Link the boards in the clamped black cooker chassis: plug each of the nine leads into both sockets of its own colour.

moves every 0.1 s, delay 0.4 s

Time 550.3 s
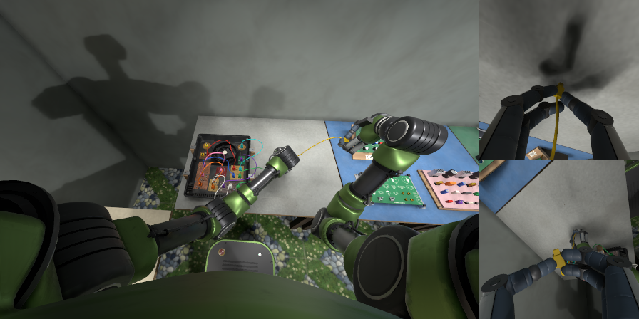C558 R596619345479592534452520415006t500488627i512512631m488510630e578647274 L561692357534594504467508594000t500510647i512489644m488501638e484641280

R488574494499505507500 L483429527513514522500
R487578496499506510500 L488425529515517526500
R485578501499508512500 L492424527517519530500
R484578505499508513500 L496422526518520531500
R483578509499509512500 L499421521518520530500
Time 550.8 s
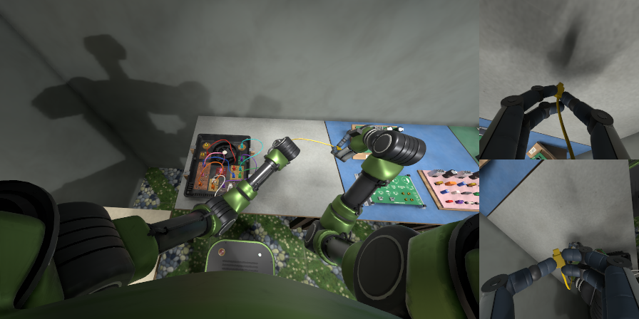C558 R595634343477592533450518415005t500488627i512512631m488510630e570652262 L556679362527596507471501596000t500510647i512489644m488501638e484640282

R483576510499508512500 L501421515517518528500
R485571510500507510500 L504425507514515523500
R488563507500505507500 L506433500510511517500
R493550504 L506447496506506510500
R496537501 L505461495
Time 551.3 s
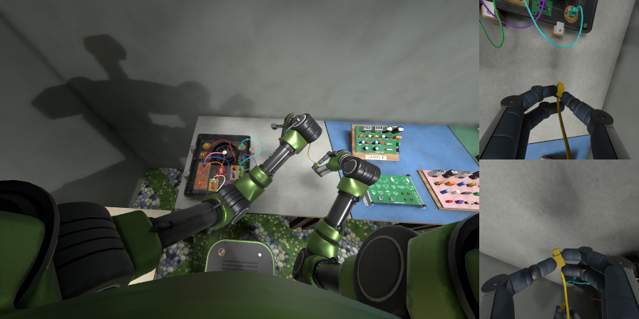C558 R589667345465588534440507421005t500488627i512512631m488510630e559655243 L552647374491596528504472596000t500510647i512489644m488501638e496630289

R498522500 L502477496
L500488498
hold
L499497499
hold
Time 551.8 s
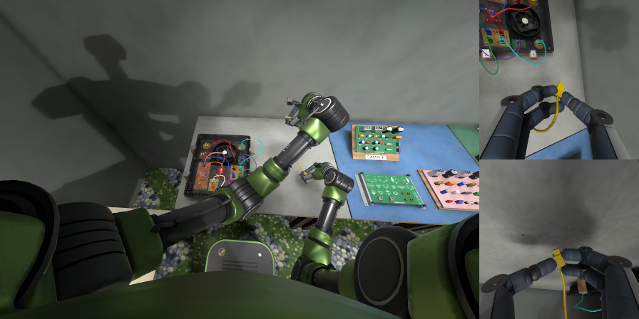C558 R584693348459584536434500425005t500488627i512512631m488510630e556655238 L554621376475586543526463589000t500510647i512489644m488501638e504622291

hold
Rt500504498i500496497m500498499
Rt500499500i500500499m500503500
Rt500493502i500506500m500508502
Rt500492502i500507500m500510502
Rt500492502i500507500m500510502
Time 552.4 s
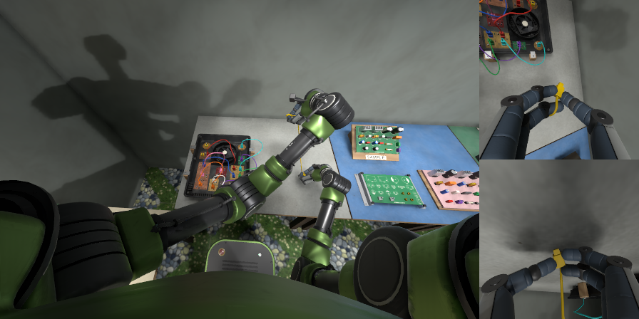C558 R584695348459584536434500425005t500488627i512512631m488509629e556655237 L555619376474586544526463589000t500510647i512489644m488501639e505621291

Rt500496501i500504500
Rm500502500
hold
R502494497
R506487493
